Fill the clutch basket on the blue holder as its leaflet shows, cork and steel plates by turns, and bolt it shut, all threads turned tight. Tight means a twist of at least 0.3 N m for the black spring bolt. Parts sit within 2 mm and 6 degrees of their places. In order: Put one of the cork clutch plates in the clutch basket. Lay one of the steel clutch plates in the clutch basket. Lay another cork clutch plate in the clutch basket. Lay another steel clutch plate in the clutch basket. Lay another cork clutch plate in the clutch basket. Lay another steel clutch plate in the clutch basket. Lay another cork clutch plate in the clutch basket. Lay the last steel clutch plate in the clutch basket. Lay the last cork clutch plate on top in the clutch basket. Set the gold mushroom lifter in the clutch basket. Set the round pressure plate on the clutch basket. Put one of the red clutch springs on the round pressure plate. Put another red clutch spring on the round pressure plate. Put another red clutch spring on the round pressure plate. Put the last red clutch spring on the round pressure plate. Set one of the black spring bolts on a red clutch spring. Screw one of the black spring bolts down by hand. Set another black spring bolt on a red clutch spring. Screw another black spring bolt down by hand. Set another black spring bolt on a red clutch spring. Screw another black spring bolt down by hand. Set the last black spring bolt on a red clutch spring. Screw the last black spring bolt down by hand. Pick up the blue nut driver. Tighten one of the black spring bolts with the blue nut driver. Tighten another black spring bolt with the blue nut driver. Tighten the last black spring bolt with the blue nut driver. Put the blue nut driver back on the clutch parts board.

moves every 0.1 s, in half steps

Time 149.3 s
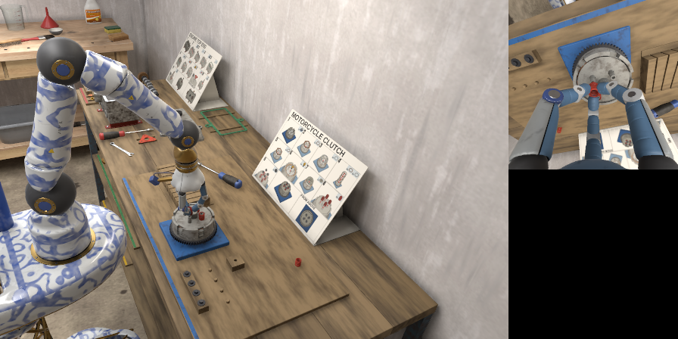C534 R465695483502600506529494596011t500487646i513507646m490506646e407579454

R500500500
hold
R500500500i479489486m518492489
R500508500
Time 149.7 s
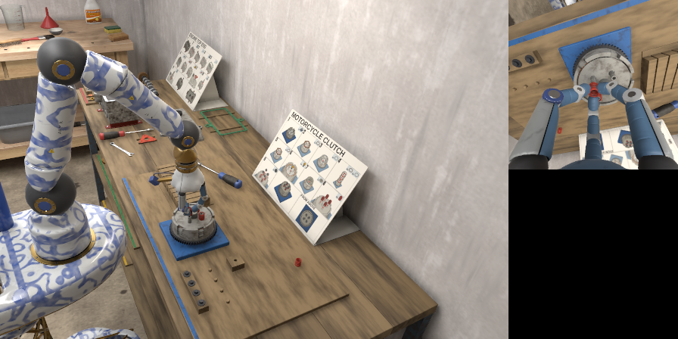C534 R465695483502600505529495596011t500487646i513507646m490506646e407579455

R500518500
R502520500
R502516500
R500510500
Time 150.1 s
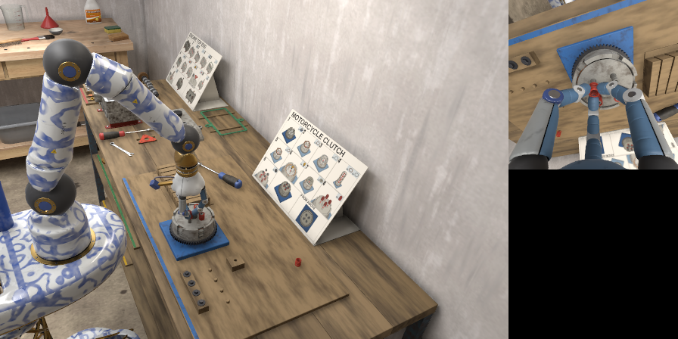C534 R465698483502600505529495596011t500487646i513507646m489506646e410580455

hold
hold
hold
R500510500
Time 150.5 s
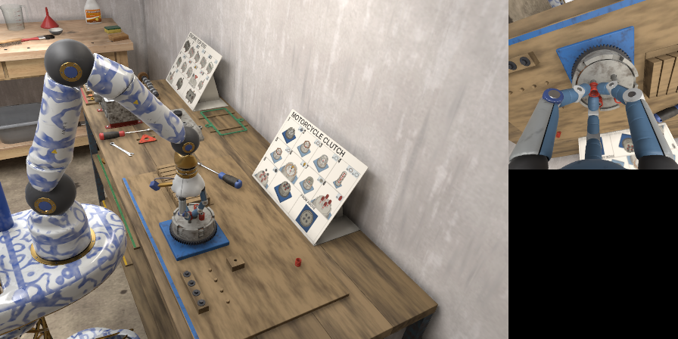C534 R465699483502600505529495596011t500487646i513507646m489506646e410580455

R500520500
R500516500
hold
R498500500
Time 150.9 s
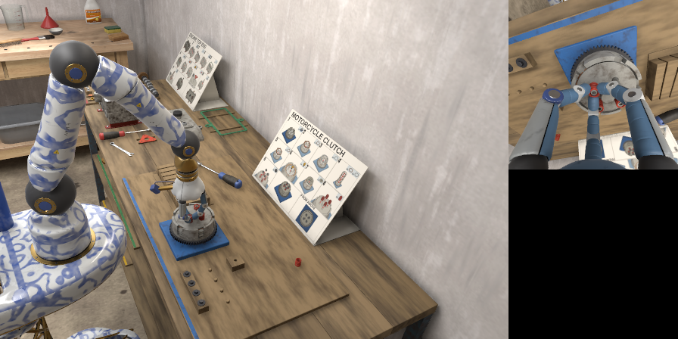C534 R465702483502600505529495596011t500487646i513507646m489506646e412581455

hold
Rt501512494i483492491m514494493
R500500500t500504498i494497497m505498498
R500502500t500499500i501500500m499500500
Rt500498500i501500500m499500500
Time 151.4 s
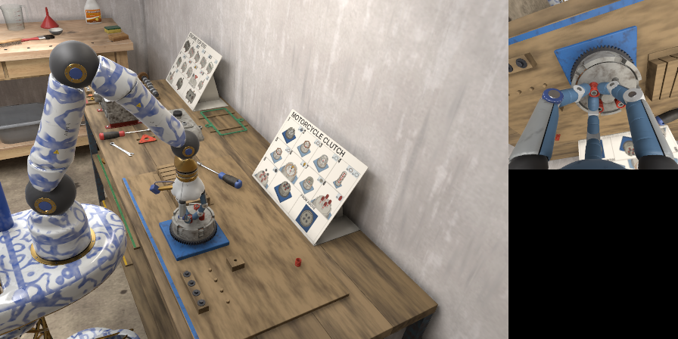C534 R465702483502600505529495596013t500486646i514508647m488507647e413581456

R500502500t500498500i501500500m499501500
Rt500498500i502501500m499501500
R502496500t500494500i505503500m495503500
R504472499t500488500i510506500m489506500
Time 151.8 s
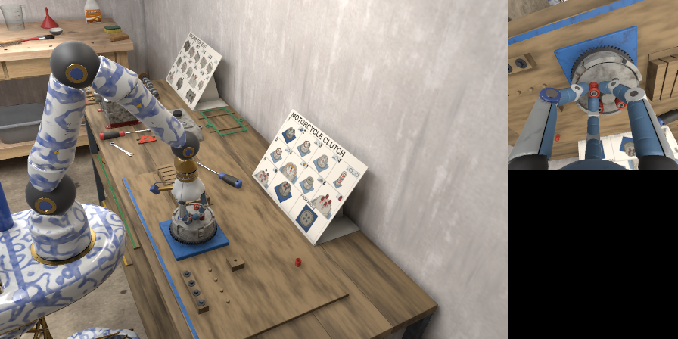C534 R465702483502600505529495596017t500484646i516509647m487508647e413581456

R514452495t500484500i513508500m485508500
R549460488i510506500m488507500
R587482481498500500500
R607496478
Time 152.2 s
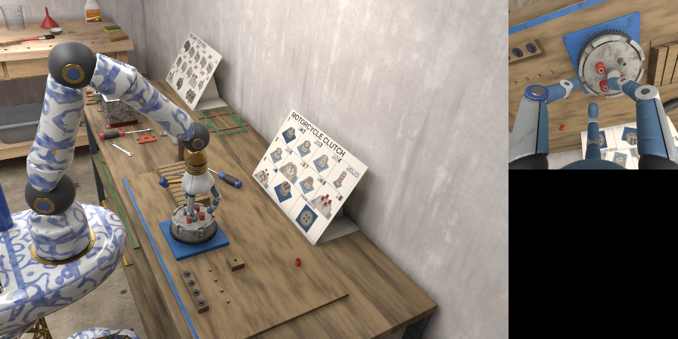C534 R475695480502600505529495596048t500468646i528516647m473516647e414582455

R607498478498500500500
R605500476
R607502476498500500500
R607500476
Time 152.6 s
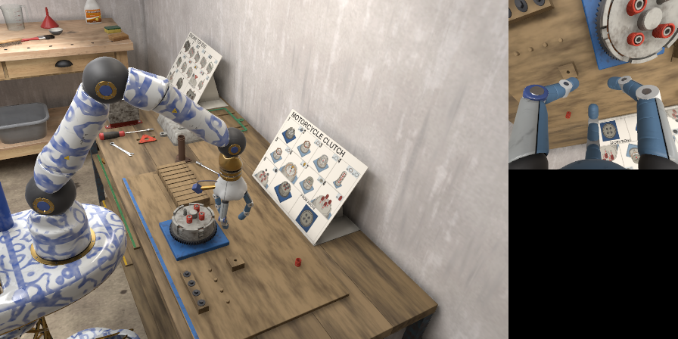C534 R495695476501600504529496596050t500467646i529516647m472516647e430589454

R607500478497500497500
R607500478
R609500479
R609500477499500498500
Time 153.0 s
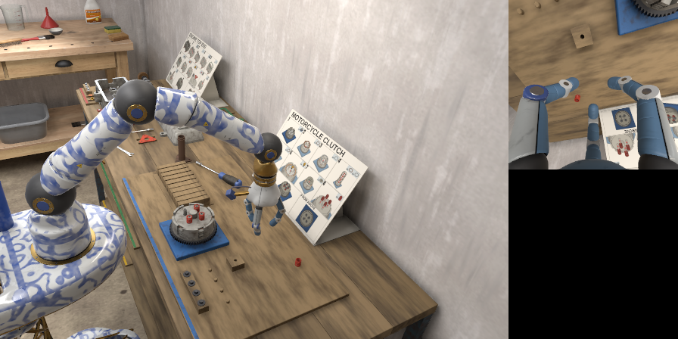C534 R520695470501600502528497596050t500467646i529516647m472517647e446601453

R607502478
R604512479499500498500
R598528480
R570560485499500498500
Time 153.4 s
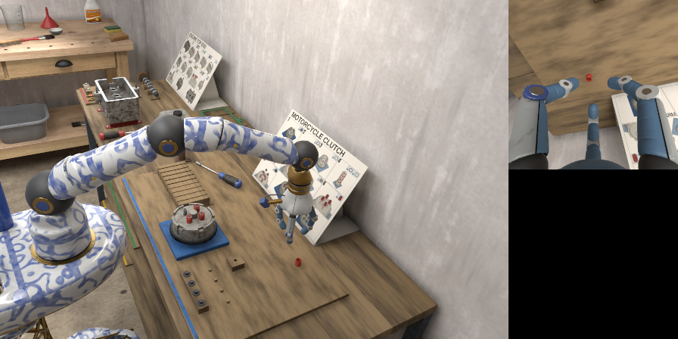C534 R542697466501600502528498596050t500467646i529516647m472517647e462622454

R537586493497500497500
R515586500
R506572501
R502542500
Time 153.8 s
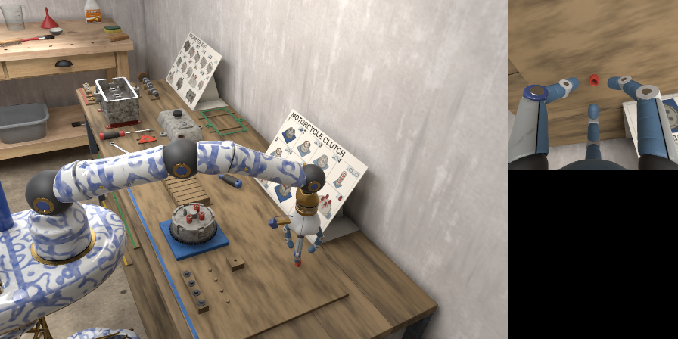C534 R547714465502600500528499596050t500467646i529516647m472517647e467634454

hold
hold
hold
R499512504t500502500i497499500m502499500
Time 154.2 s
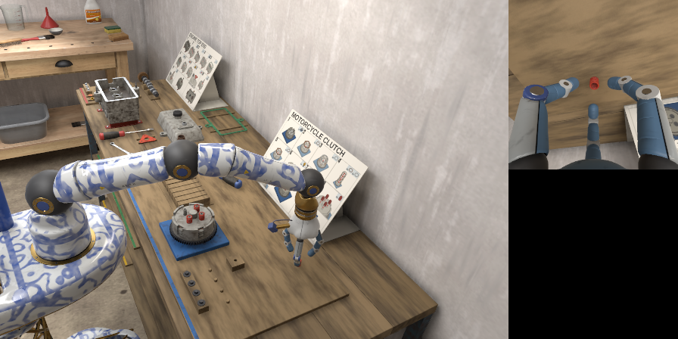C534 R547716465502600500528499596050t500467646i529516647m472517647e467635454

R499526506t500508500i493496500m507496500
R499528504t500511500i489494500m510494500
R500522502t500511500i489494500m510494500
R500512500t500512500i489494500m511494500
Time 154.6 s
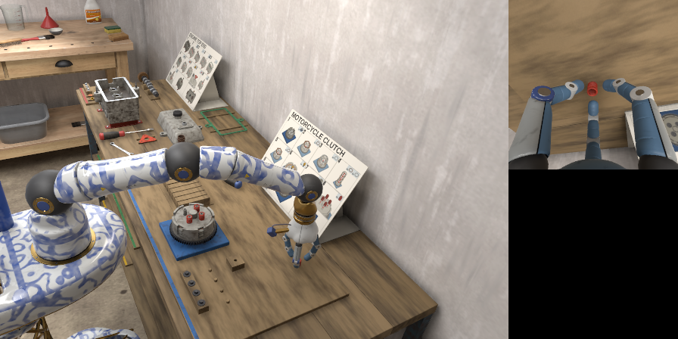C534 R547721465502600500528499596031t500477646i520512647m480512647e468637455

Rt500509500
Rt500504498i494496497m506496497
Rt500501500i498499500m502499500
Rt500501500i498498499m502498499
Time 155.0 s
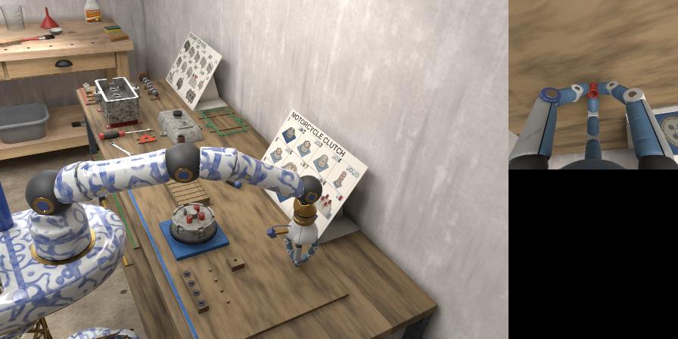C534 R547722465502600500528499596015t500484646i513507646m486508646e468637455

Rt500508497i491495496m509495496
Rt500514494i483490490m517490490
Rt500516492i480489487m520489487
R500496500m519490488
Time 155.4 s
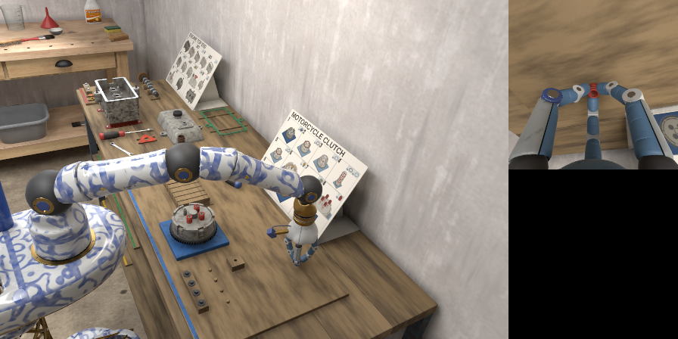C534 R547722465502600500528499596011t500487646i513507646m488506645e468637455

R500472500i480489487
R500444500
R500418500
R496404501
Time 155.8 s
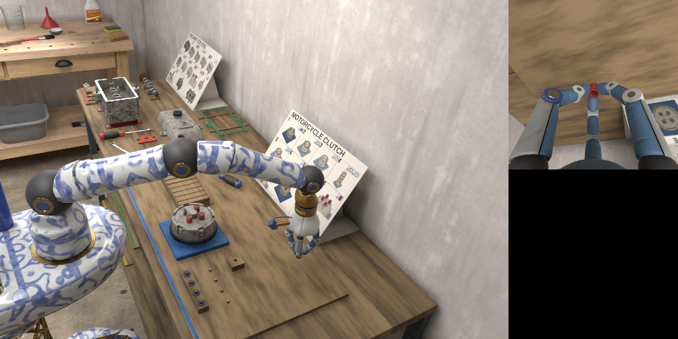C534 R547711465503600500528499596011t500487646i512507646m488506645e466633455

R480400507500498502500
R460410512500494502500
R433442520500488502500
R409472526500484500500
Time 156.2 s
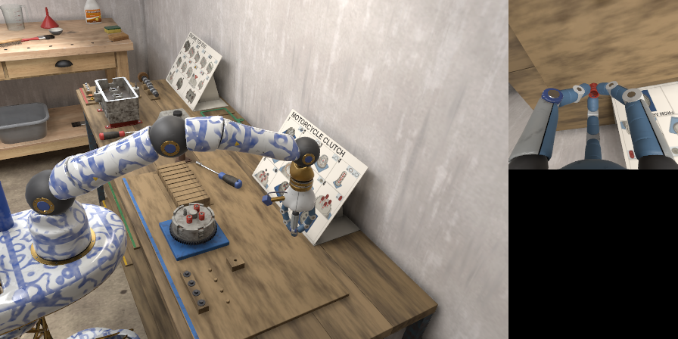C534 R539694468502600500524499597011t500487646i512507646m488506645e459617455

R397492529500482500500
R395498531501482502500
R397500529501482502500
R397500529500482502500m518492489
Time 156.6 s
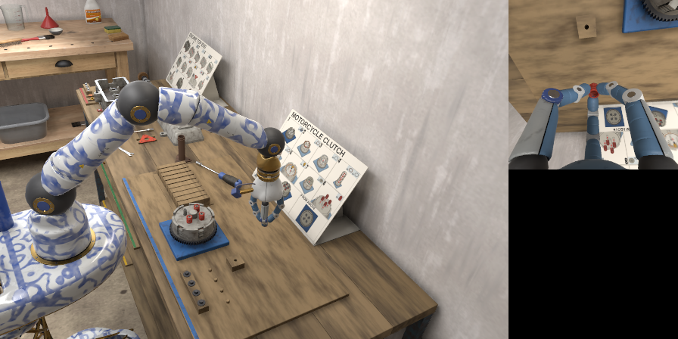C534 R517693474503600501511499599011t500487646i512507646m488506645e443598455

R397500531500482502500
R397500531499482504500
R397500531499482504500
R397500531500482502500
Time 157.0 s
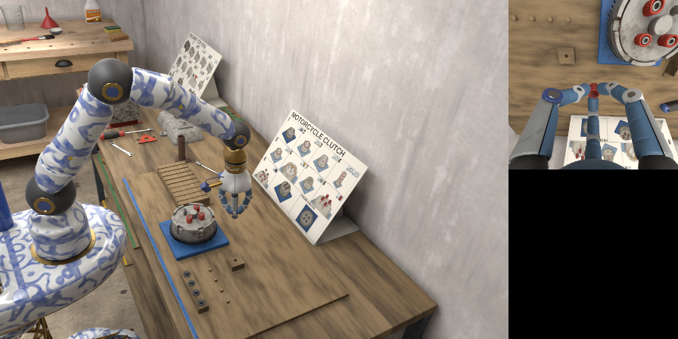C534 R496693481502600500498500600011t500487646i513507646m488507645e429588456

R397500531501482502500
R397500531501482502500
R397500531500482502500
R402502528500484502500
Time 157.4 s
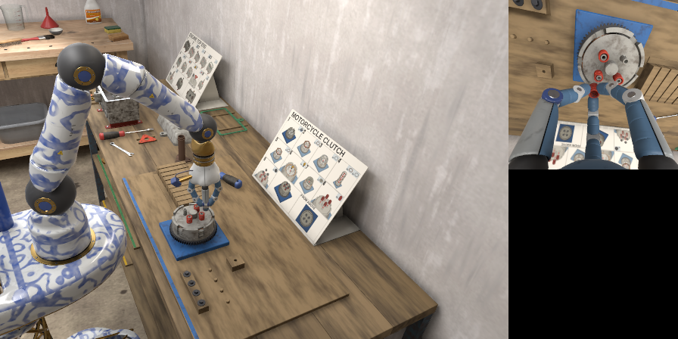C534 R476693487503600501487499599011t500487646i513507646m488507645e414582456

R419508525500486502500
R444514518501488502500
R470510511
R491502504500498502500
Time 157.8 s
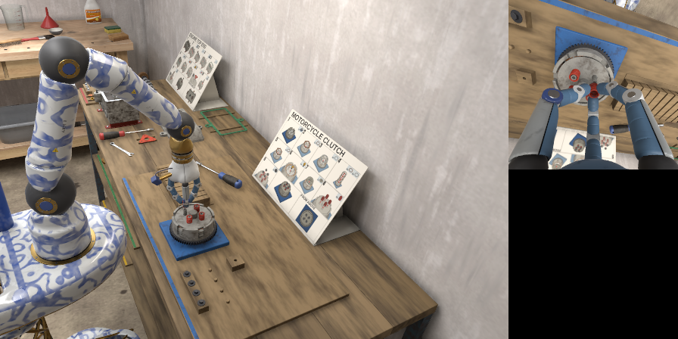C534 R461695491502600501477499597011t500487646i513507646m488507645e407579457

R500500500
hold
Ri480488487m519493490
hold
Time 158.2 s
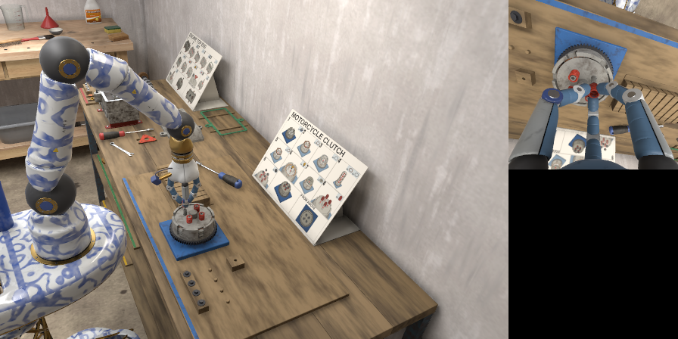C534 R461695491502600501477500597011t500487646i513507646m489507645e407580457

R500504500
R499514498
R499520498
R500520498
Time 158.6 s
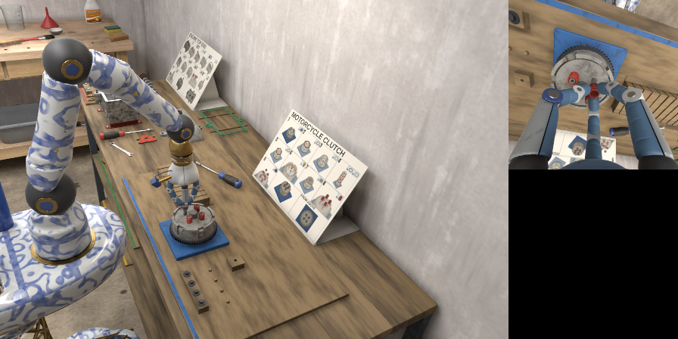C534 R460697491502600501477500597011t500487646i513507646m489507646e409580457

R500514500
hold
hold
Rt501513493i479490487m517491489
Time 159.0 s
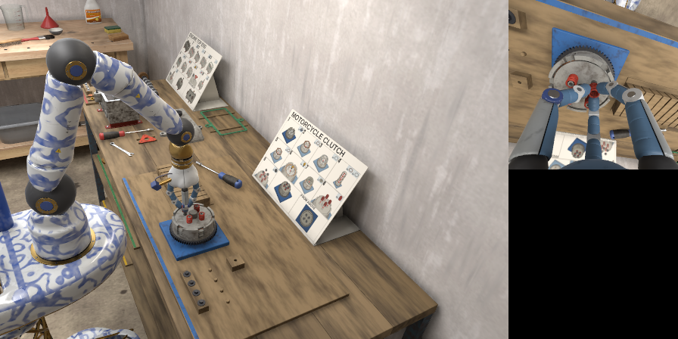C534 R460699491502600501477500597011t500487646i513507646m489507646e410580457

hold
R500506500
R500516500
R500518500
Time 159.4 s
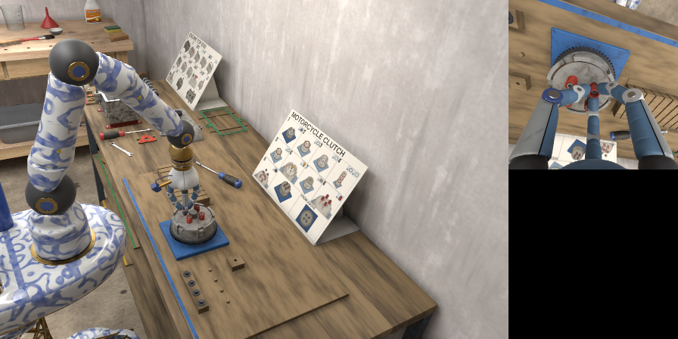C534 R461701491502600501477500597011t500487646i513507646m489507646e411581458

R500510500
hold
hold
R500502500t500507496i489494494m509496495
Rt500499500i499500500m501500500
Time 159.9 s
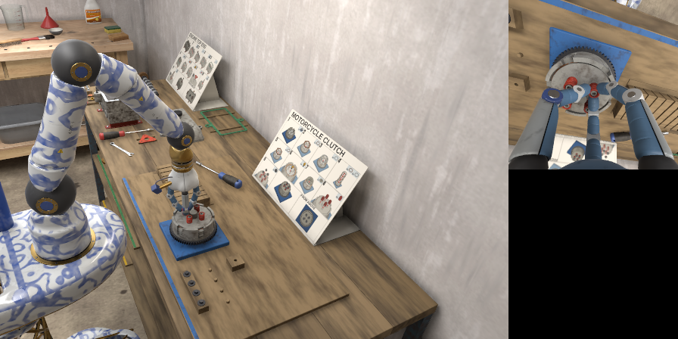C534 R461702491502600501477500597011t500487646i513507646m489507646e412581458

R500502500i501500500m499500500
R500502500t500498500i501501500m499501500
Rt500498500i502501500m499501500
R500496500t500498500m498501500
